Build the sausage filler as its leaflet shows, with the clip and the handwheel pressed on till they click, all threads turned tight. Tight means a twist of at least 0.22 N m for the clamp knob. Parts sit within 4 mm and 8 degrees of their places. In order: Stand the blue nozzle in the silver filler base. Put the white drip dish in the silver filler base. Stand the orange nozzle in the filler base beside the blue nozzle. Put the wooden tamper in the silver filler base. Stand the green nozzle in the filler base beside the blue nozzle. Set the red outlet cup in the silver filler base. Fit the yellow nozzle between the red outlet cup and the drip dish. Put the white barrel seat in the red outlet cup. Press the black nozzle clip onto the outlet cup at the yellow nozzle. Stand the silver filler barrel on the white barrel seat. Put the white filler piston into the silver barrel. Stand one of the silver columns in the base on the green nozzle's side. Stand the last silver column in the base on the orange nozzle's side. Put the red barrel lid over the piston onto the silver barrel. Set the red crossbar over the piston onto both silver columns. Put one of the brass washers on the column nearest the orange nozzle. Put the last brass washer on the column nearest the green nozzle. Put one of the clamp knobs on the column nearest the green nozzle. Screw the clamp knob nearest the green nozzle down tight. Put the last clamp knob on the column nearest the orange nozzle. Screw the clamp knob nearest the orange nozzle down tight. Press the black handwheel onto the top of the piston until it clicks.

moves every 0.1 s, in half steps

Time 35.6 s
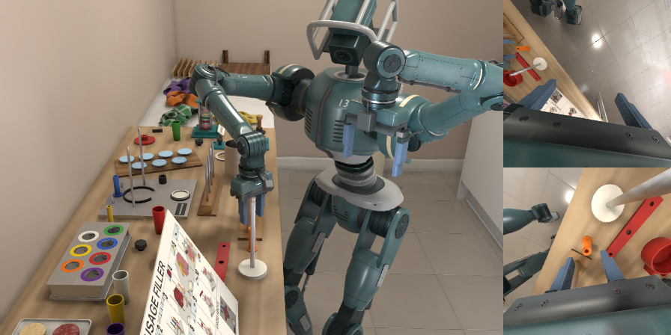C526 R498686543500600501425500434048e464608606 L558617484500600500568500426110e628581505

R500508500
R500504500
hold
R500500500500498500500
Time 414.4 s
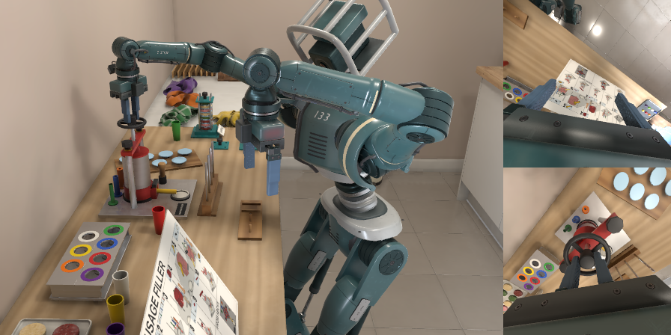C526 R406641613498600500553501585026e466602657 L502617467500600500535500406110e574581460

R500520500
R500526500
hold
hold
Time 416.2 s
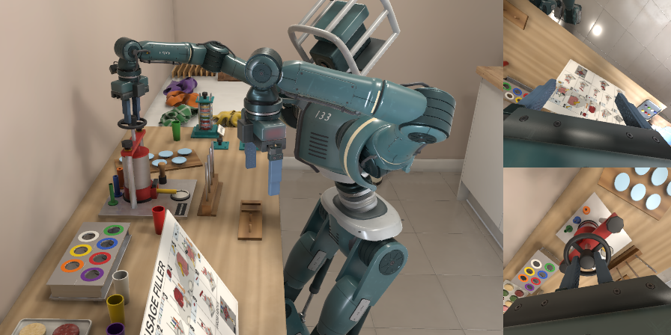C526 R406641613496600500553503585026e466603658 L502617467500600500535500406110e574581460

R498518499
R498510499
R500502500
R501494498
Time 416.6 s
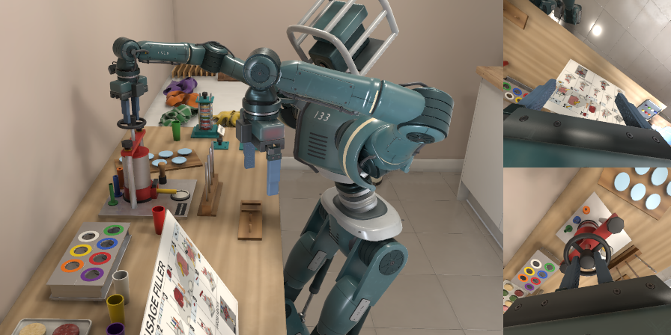C526 R406641613497600499553502585026e466603657 L501617467500600500535500406110e574581460

hold
R501494498
hold
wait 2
R503500500
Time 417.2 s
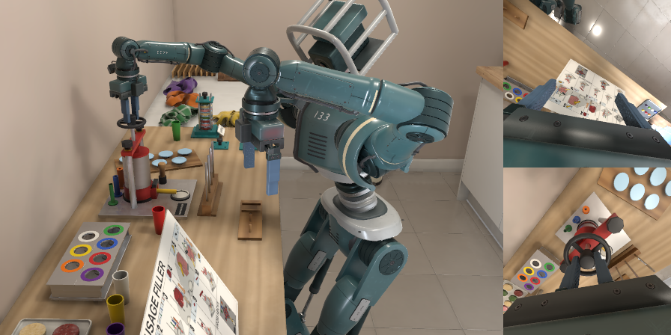C526 R405640613498600500553501585026e466602657 L501616467500600500535500406110e574581460

R503502500498500499513
R500502500
R500502500
R500504500501500498500
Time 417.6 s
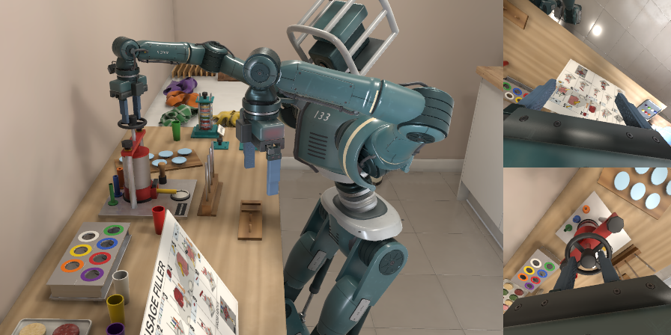C526 R406641613498600499553502585039e466603657 L501617467500600500535500406110e574581460

R500500500
R500486500
R502466501
R512444504500496500500
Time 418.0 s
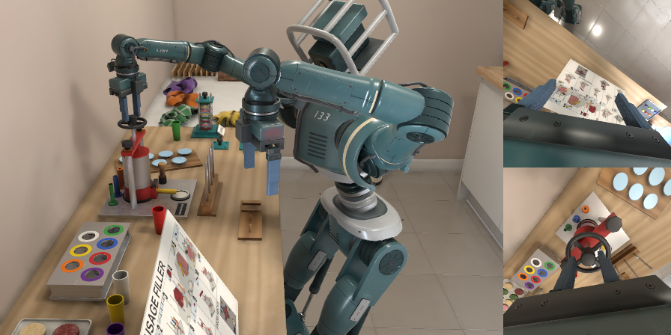C526 R406637613498600500553501585039e466601656 L501617467500600500535500406110e574581460

R529426508500492500500
R553428516500486500500e527466527
R573438522501482498500e541460545
R586446525501480498500e550460554
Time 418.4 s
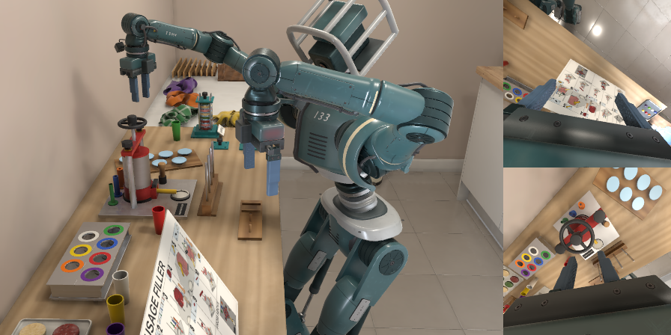C526 R416623616499600500545501589039e471594661 L501617467500600500535500406110e574581460

R588450525500478497500e554460552
R584454524500478497500e549470545
R576460521501482496500e546474536
R557470517501486496500e534482525
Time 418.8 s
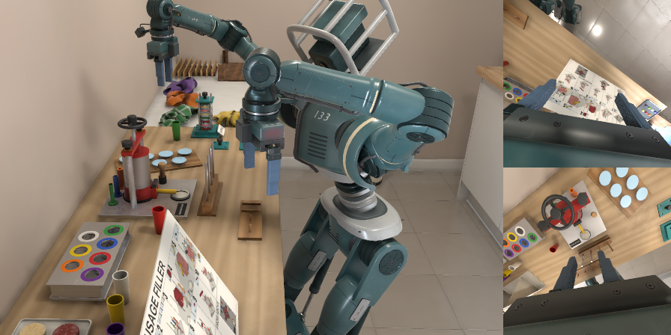C526 R434613621500600500531501595039e482587671 L501617467500600500535500406110e574581460

R537480510501490498500
R516492505
R504498501
hold
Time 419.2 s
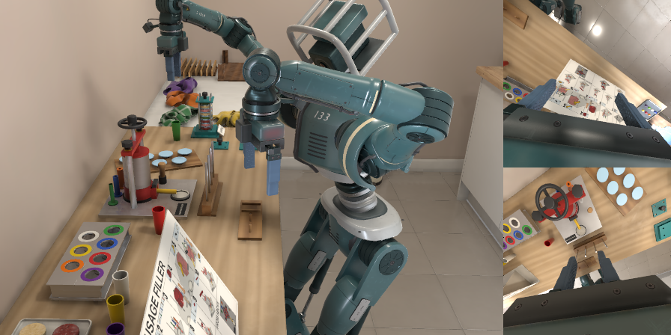C526 R439610622500600500526500596039e485586673 L501617467500600500535500406110e574581460

hold
hold
hold
hold
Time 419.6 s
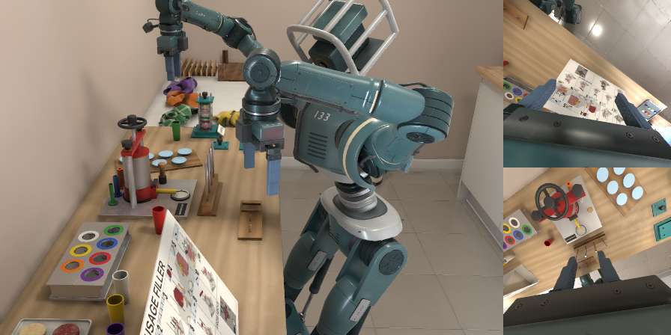C526 R439610622500600500527500596039e485586673 L501617467500600500535500406110e574581460

hold
hold
hold
hold
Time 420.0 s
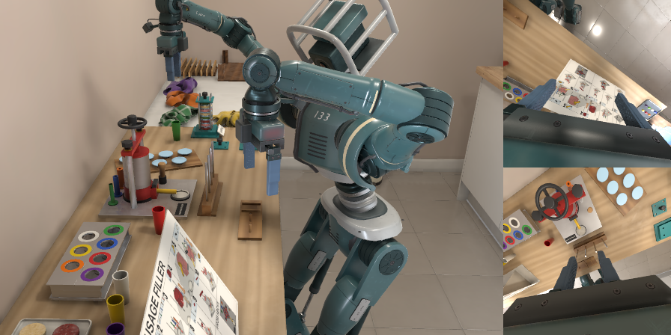C526 R439610622500600500527500596039e485586673 L501617467500600500535500406110e574581460

done
